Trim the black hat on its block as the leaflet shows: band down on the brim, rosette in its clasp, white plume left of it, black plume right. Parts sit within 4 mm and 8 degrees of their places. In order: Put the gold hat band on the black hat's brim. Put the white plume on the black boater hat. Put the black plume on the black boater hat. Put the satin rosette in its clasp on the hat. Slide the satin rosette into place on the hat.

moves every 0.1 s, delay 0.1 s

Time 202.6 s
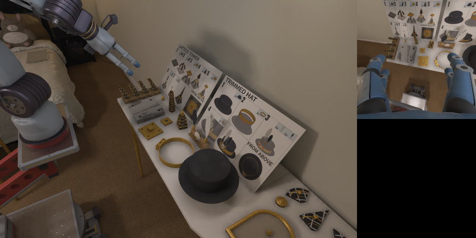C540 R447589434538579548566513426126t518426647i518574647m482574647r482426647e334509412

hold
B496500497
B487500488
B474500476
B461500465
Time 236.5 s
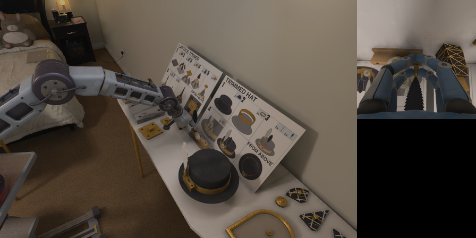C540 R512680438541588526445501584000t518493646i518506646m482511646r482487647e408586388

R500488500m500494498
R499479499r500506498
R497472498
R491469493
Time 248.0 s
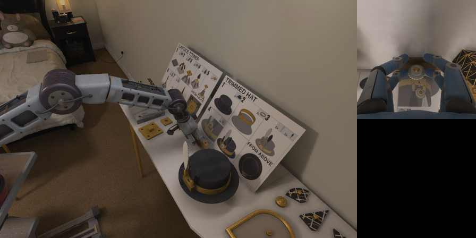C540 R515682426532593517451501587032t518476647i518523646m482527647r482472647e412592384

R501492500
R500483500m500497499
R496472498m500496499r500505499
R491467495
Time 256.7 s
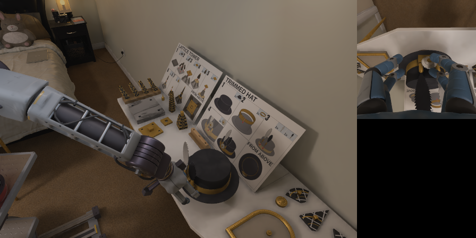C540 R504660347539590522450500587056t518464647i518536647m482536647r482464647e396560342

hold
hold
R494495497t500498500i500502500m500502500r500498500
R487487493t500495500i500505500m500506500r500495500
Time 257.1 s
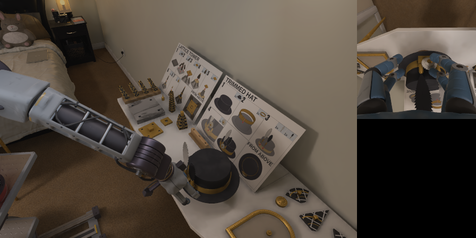C540 R504660347539589522450500587056t518464647i518536647m482536646r482464647e397560342

R476476487t500492500i500509500m500509500r500491500
R467471482t500490500i500511500m500511500r500489500
R462468479t500489500i500511500m500511500r500489500
R463470480t500489500i500511500m500511500r500489500
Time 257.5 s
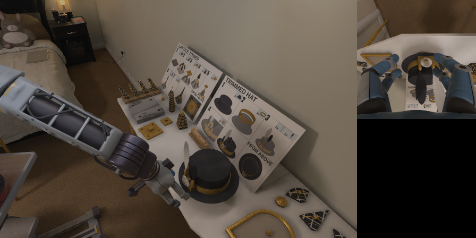C540 R493651341539589522450500587075t518454647i518546647m482546647r482454647e388553340

R470476484t500492500i500509500m500508500r500491500
R479484489r500495500
R490493494
hold
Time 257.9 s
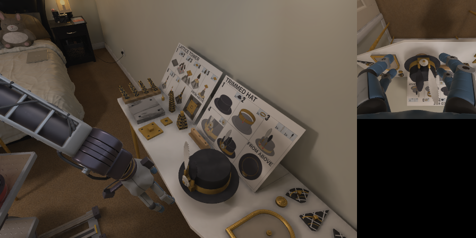C540 R482642335539589522450500587095t518445647i518556647m482555647r482445647e376544339

hold
R500500500
hold
hold
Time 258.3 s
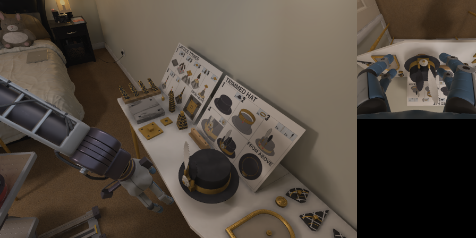C540 R482642335539589522450500587095t518445647i518556647m482555647r482445647e375544339

hold
hold
hold
hold
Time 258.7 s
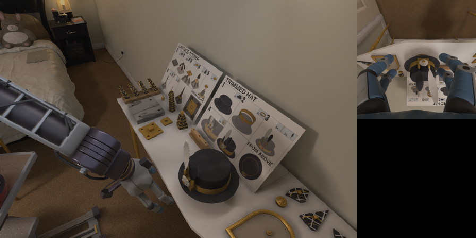C540 R482642335539590522450500587095t518445647i518556647m482555647r482445647e375544339

done
